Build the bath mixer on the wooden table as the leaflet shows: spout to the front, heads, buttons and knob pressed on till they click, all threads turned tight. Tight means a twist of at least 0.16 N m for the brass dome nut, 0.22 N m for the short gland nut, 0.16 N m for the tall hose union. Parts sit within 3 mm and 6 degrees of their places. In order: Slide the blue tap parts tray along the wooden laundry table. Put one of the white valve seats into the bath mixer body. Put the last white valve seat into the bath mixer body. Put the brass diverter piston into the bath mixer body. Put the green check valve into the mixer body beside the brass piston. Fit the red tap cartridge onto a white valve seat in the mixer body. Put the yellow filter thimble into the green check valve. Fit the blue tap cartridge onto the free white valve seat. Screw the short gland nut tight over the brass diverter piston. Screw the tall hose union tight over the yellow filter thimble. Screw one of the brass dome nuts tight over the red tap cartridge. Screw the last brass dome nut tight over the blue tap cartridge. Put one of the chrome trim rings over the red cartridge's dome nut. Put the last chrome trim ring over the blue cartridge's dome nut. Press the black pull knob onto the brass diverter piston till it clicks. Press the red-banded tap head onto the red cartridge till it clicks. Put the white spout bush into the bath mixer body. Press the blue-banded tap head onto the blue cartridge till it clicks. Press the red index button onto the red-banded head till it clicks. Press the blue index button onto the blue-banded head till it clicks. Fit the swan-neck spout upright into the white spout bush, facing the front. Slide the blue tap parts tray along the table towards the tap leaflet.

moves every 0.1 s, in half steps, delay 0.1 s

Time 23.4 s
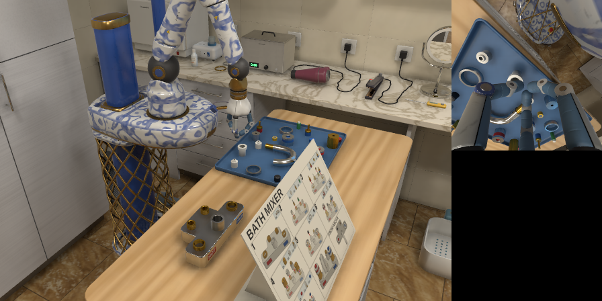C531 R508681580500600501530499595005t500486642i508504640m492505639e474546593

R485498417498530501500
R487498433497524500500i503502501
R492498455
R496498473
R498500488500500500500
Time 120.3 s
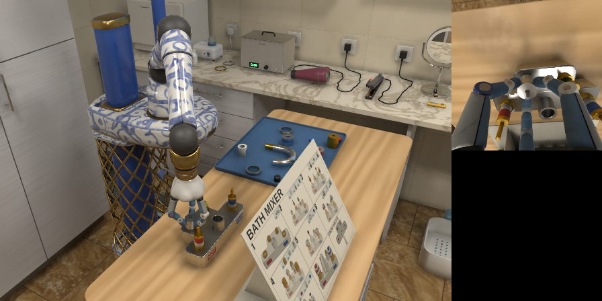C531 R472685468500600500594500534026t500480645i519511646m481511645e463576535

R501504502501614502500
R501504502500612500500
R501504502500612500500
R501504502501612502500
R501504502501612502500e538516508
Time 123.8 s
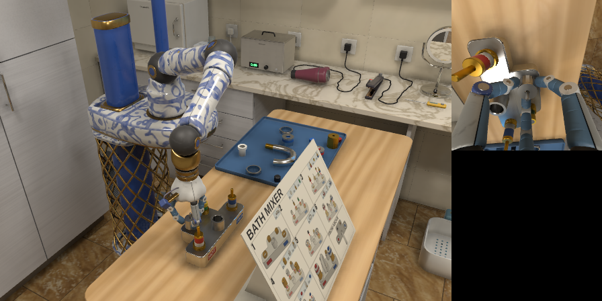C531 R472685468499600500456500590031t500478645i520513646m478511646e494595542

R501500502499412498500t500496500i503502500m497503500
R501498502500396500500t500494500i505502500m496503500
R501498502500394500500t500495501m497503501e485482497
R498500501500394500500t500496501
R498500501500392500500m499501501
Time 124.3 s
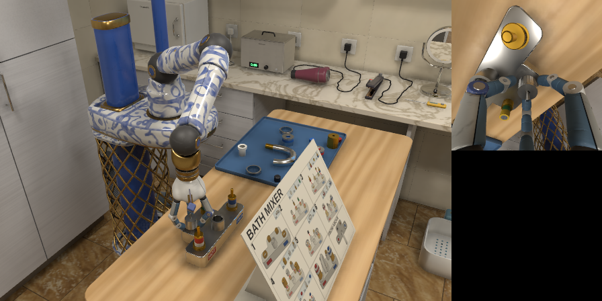C531 R473685469500600500404500527042t500471646i525515646m475515646e491590541

R500500500502392499500
R500498503502392499500
R500498503499392498500e480482498
R498500501499392498500
R498500501500394500500
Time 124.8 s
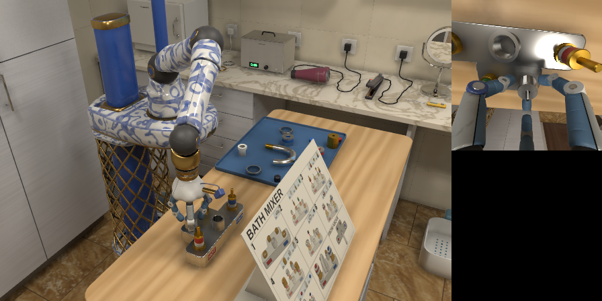C531 R472685469500600500426500433044t500470646i526515646m474515647e485585540

R497500500500392500500
R498498501500392500500
R500500500502394499500
R500500500502392499500
R499500498500394500500
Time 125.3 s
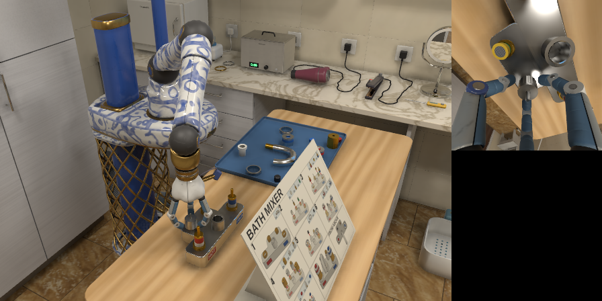C531 R472685469500600500516500401044t500470646i526515646m474515647e477580539

R499498498500394500500e478490495
R500498500500394500500
R500500500502394499500
R499500498502392499500
R499500498499392498500
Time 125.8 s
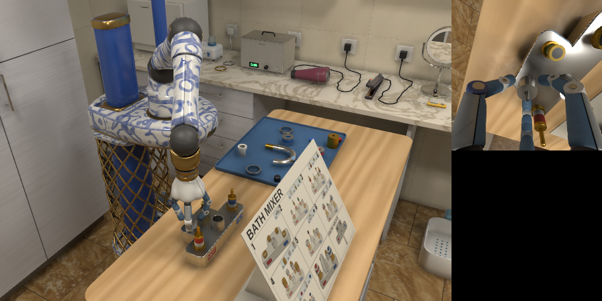C531 R472685469500600500592501460044t500470646i526515646m474515647e470578537

R500498500499394498500
R500498500500394500500
R502500499500392500500
R502500499500392500500e475500494
R502498499502394499500
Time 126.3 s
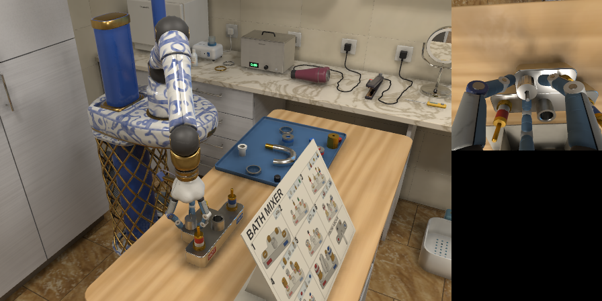C531 R472685468499600500583501556044t500470646i526515646m474515647e461576535

R500500500502394499500
R500500500499396498500
R500500500499430498500
R500498500500472500500
R500500500500494500500
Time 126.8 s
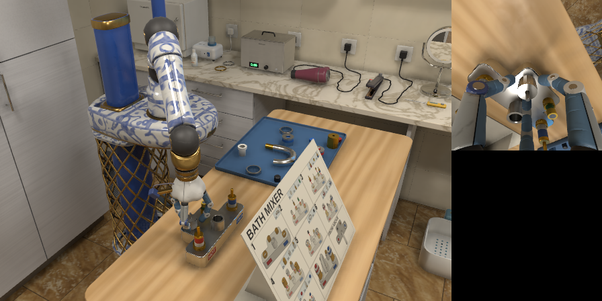C531 R472685468500600500517500599044t500470646i526515646m474515647e454576533

hold
hold
R500500500500504500500t500501501i500499501m502499500
R500500500500506500500t500507500i495497500m507496500
R501500502500506500500t500512500i490494500m510494500
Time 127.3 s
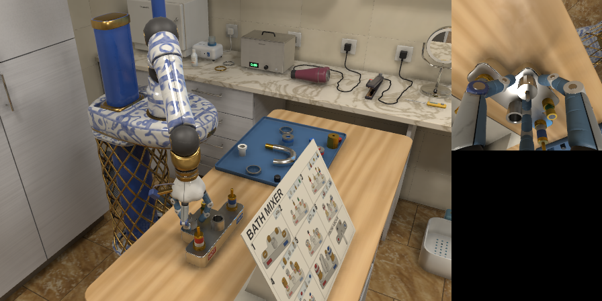C531 R472685468500600500517500598043t500471647i526515647m475515647e454576533

R501500502500508500500t500503499i497498499m503498499
R500500500500514500500t500511496i486492494m514492493
R500500500500524500500t500520489i475486485m525485484
R500498500500556500500t500527485i468482478m532481477
R498498501500588500500t500523487i471484481m528483481
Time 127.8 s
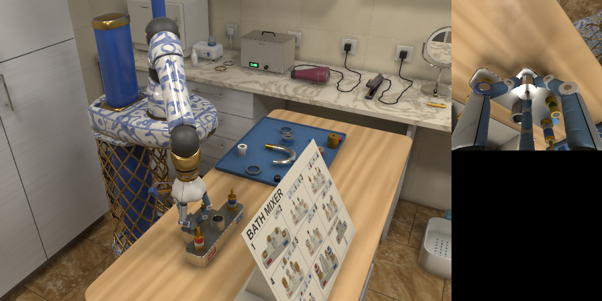C531 R472686468500600500534500594027t500479646i520511646m482511646e455576533

R497498500500604500500t500519491i476486486m522486486e535500508
R498498501501608502500t500521489i474485483m525484483
R498498501501608502500t500524487i471483480m528482480
R498498501500608500500t500525486i469482479m530482479
R498498501498608501500
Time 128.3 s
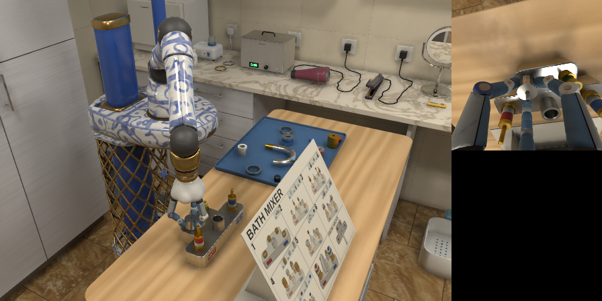C531 R472686468500600500597500526027t500479645i519511645m482511645e463577535

R500498503501610502500i470482479
R500498503501610502500
R500498503500608500500
R500498503500608500500
R500498503501608502500
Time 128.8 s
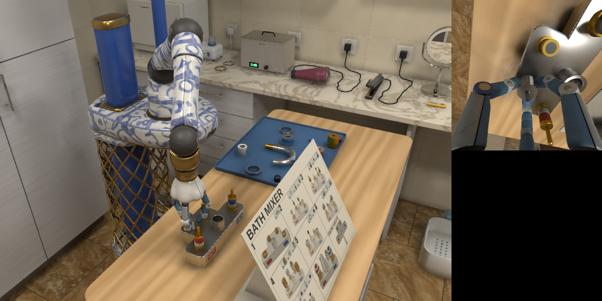C531 R472686469500600500573500432026t500479645i519511645m482511645e471578537

R500498503501608502500e538512508
R501498502501608502500
R501498502500608500500
R501498502498608501500
R501498502501610502500
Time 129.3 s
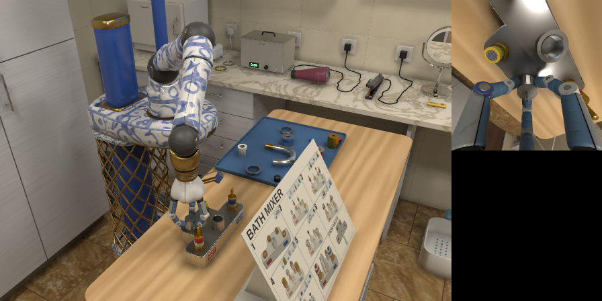C531 R472686469500600500482500402026t500479645i519511645m482511645e479581538

R501498502501608502500
R503498500500608500500
R502498499498608501500e529522507
R502498499500608500500
R502498499500610500500
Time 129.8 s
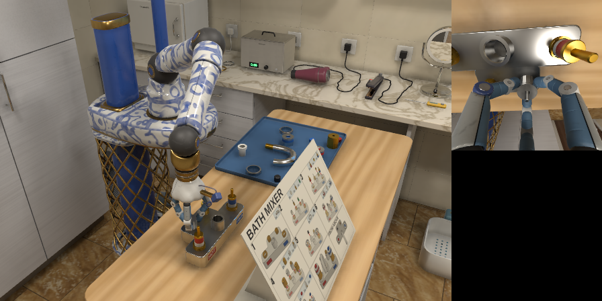C531 R472686469500600500407500462026t500479645i519511645m482511645e486586540

R502498499501610502500
R500498497501608502500
R500498497500608500500i470481478m529481479
R499498498498608501500e522522505
R499498498500608500500
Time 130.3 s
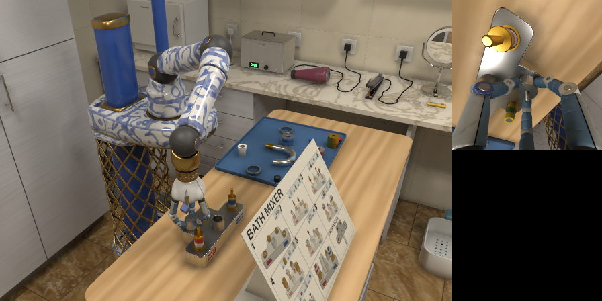C531 R472686469500600500419500559026t500479645i519512645m482511646e491591541

R499498498500602500500
R499498498500564500500
hold
R499498498500504500500
hold
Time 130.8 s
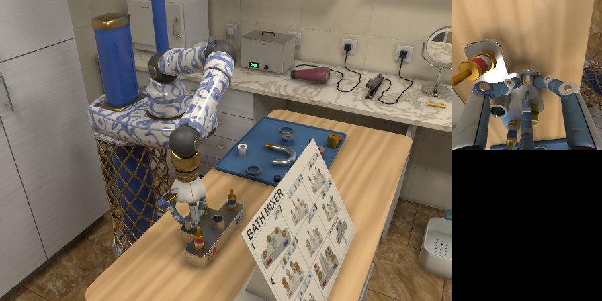C531 R472686469500600500465500594026t500479645i519512645m482511646e494595542

hold
R499498498500494500500t500519491i477484485m523485486
R499498498500488500500t500507497i491494496m508495496
R499498498500478500500t500499500i501500500m500501500
R499498498500462500500t500499500i501500500m500501500e500500500
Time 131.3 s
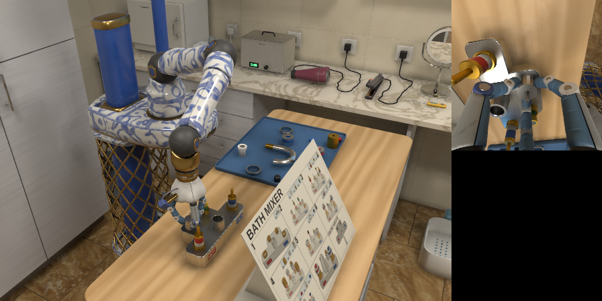C531 R472686469500600500461500592028t500479646i519513646m480511646e494595542

R500498500500434500500t500498500i502500500m500501500
R501500502500408500500t500498500i502500500m500501500
R498500501500394500500t500495500i504502500m496503500
R498500501499392498500t500495500i505502500m495503499
R501500502499392498500t500495501m495503500
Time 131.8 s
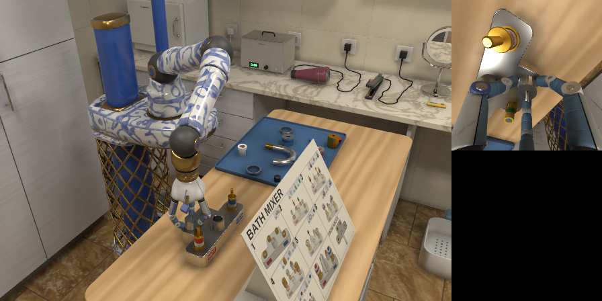C531 R472686469500600500409500541037t500474646i523514646m477513646e492592541

R501498502500394500500
R498498501500394500500m499500501
R498498501500392500500t500499500e481484495
R498500501500392500500
R498500501500392500500i500500501
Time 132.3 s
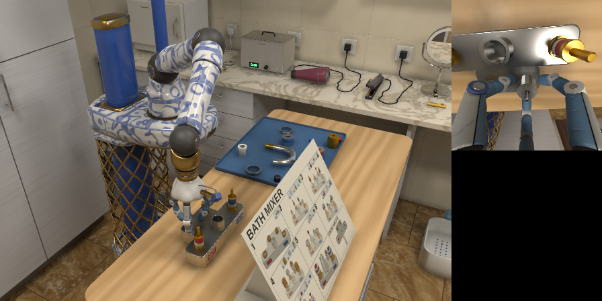C531 R472686469500600500416499446044t500470646i526515646m473515647e486586540

R498500501502392499500
R498498501502392499500
R500498500500394500500
R499500498499394498500e478488495
R500500500502392499500
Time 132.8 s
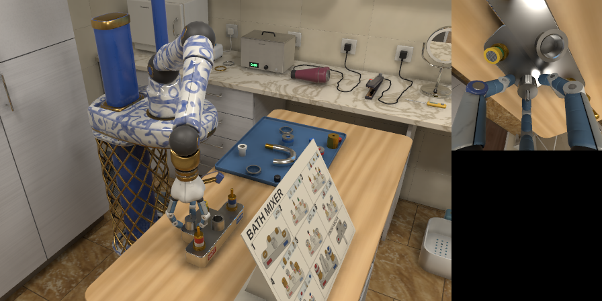C531 R472686469499600500500500400044t500470646i527515647m474515647e479581539

R500500500502392499500
R499498498500394500500
R499498498499392498500
R500498500499394498500
R500500500500392500500
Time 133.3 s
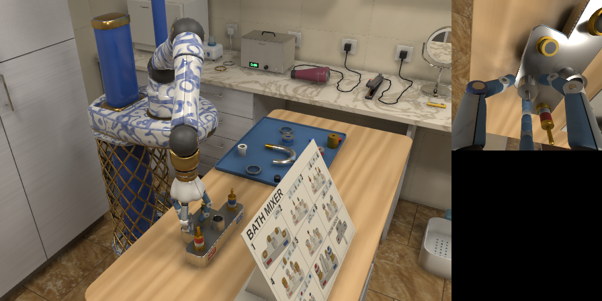C531 R472686469500600500584500446044t500470646i526515647m474515647e471578537

R500500500500392500500
R502500499500394500500
R502498499500394500500
R502498499502392499500e475500494
R500500500502394499500
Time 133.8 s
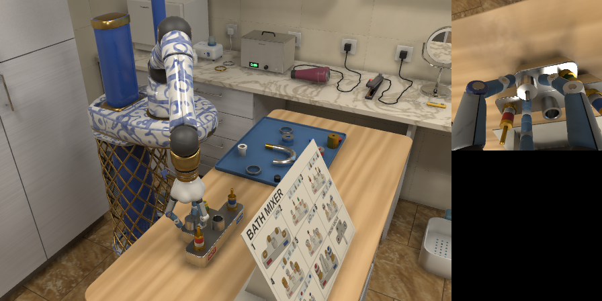C531 R472686468500600500591500541044t500470646i526515647m474515647e463576535

R500500500500392500500
R500500500499392498500
R503500500499400498500
R502500499500438500500
R500500500500478500500
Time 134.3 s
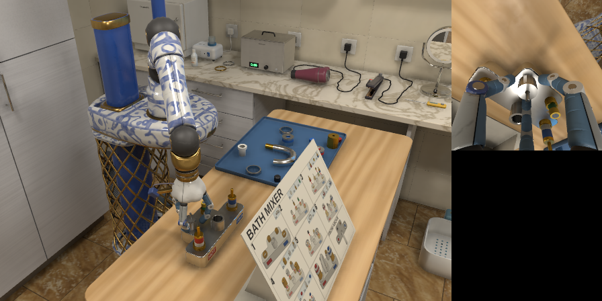C531 R472686468500600500520500598044t500470646i526515647m474515647e456577533

hold
hold
R501498502500502500500t500502501i497498500m503499500
R501498502500504500500t500508501i492495500m508496500
R500500500500508500500t500512500i490494500m510494500
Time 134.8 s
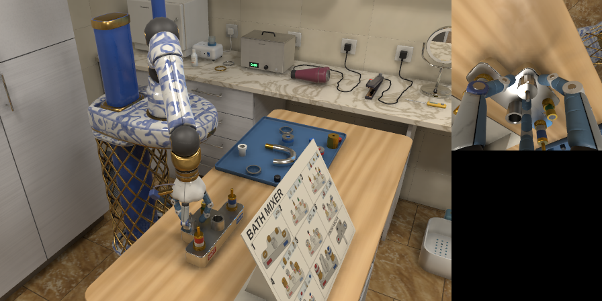C531 R472686468500600500517500599042t500471647i525515647m475514647e455577533

R498500501500510500500t500508497i490494496m510494496
R500500500500514500500t500515492i479488488m520488488
R500500500500524500500t500519490i475486484m524486485
R499498498500556500500
R497498500500588500500
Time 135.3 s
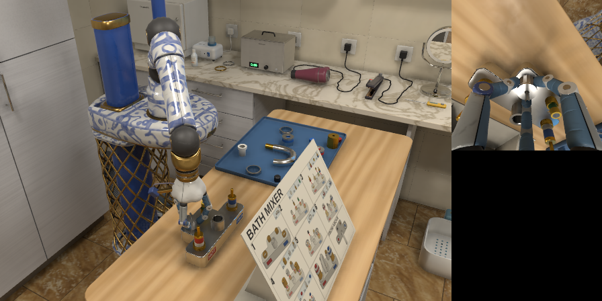C531 R472686469500600500534500594027t500478646i520510646m481511646e456577533

R498498501500604500500t500518491i474487485m525486485
R498498501501608502500t500521489i471485482m527484482
R498498501501610502500t500524487i468483478m530483479e538502508
R498498501500610500500t500525486i467483477m532482477
R498498501498608501500
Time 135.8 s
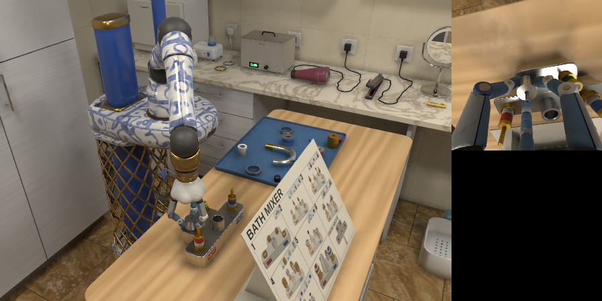C531 R472686469500600500597500525026t500479646i519510646m481510646e463577535

R498498501501608502500t500524487
R500498503501608502500
R500498503500608500500
R500498503500608500500
R500498503501608502500e536512510
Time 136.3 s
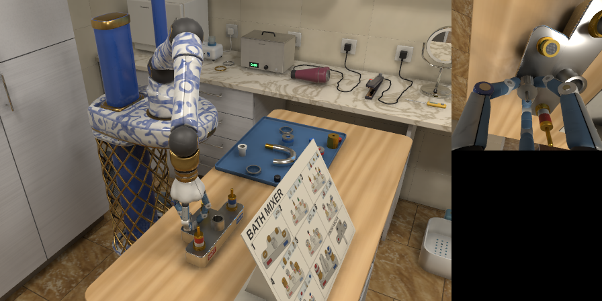C531 R472686469500600500573499432026t500479645i519511646m481511646e471578537

R500498503501608502500
R500498503501608502500
R500498503501608502500
R500498503501608502500
R500498503500608500500
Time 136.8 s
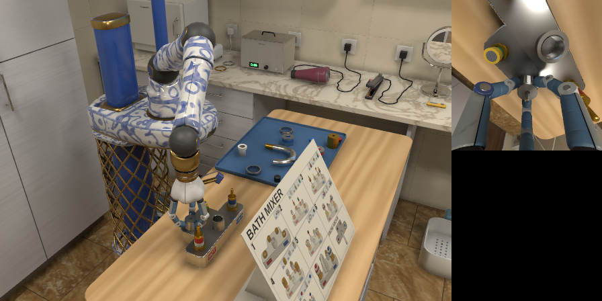C531 R472686469500600500482500402026t500480645i519511646m481511646e479582539

R501498502498608501500
R501498502501608502500e532522508
R500498500501608502500
R500498500500608500500
R500498500500608500500
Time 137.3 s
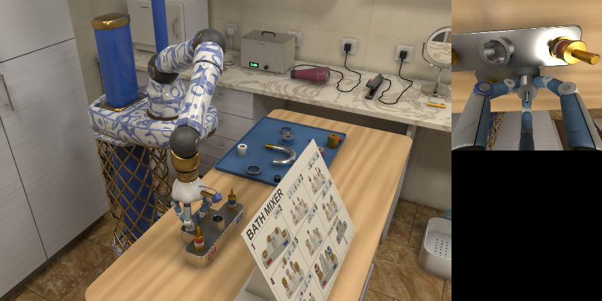C531 R472686469500600500407500463026t500479645i519511646m481511646e486586540

R500498500500608500500
R500498500501608502500
R500498500501610502500e524526504
R500498500500610500500
R499498498500608500500
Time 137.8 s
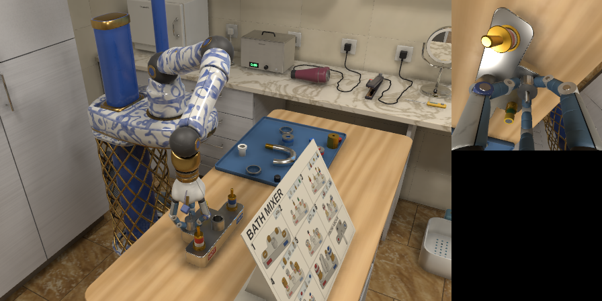C531 R472686469500600500419500559026t500479645i519511646m481511646e492592541

R499498498500600500500
R499498498500564500500
R500498500500524500500
hold
Rt500521489i469485479m530484480
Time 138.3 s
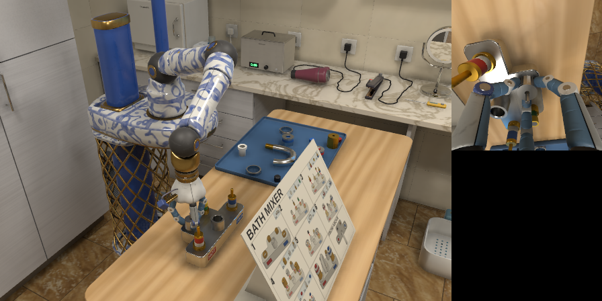C531 R472686469500600500465500594026t500479645i519511646m481511646e495595542

Rt500519490i471486481m528485482
hold
R500496500
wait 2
R500496500500496500500t500510496i484492493m516492493
R500496500500490500500t500501500i499500500m501500500
R500496500500480500500t500499500i501500500m499500500
R500498500500464500500t500499499i501500499m499501499e498498501
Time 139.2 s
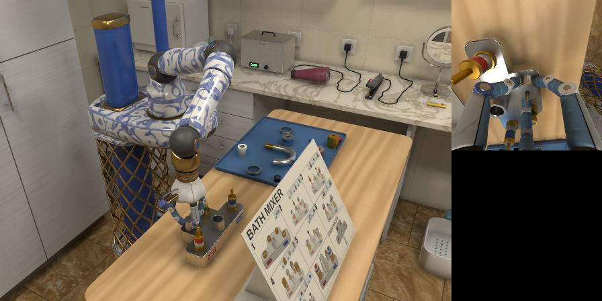C531 R472686469500600500460500592029t500478646i520512647m480511647e494595542

R498498501500434500500t500498499i501500499
R500500503499408498500t500498500i502501500m499501500
R500500503499396498500t500494501i506503500m495503500
R501500502500392500500t500494501i505502500e485482497
R500500500500394500500
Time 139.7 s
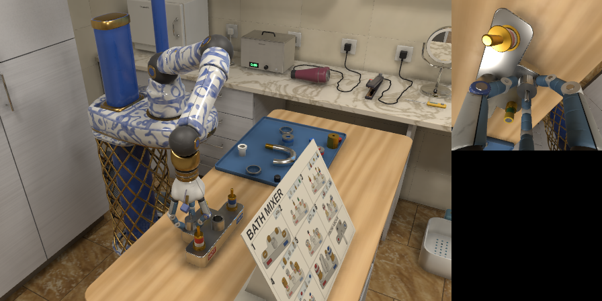C531 R472686469500600500409500541039t500473646i524514646m476513646e492591541

R500500500500394500500
R498498501500392500500
R500498503502392499500
R500500503502394499500e481484495
R498500501499394498500
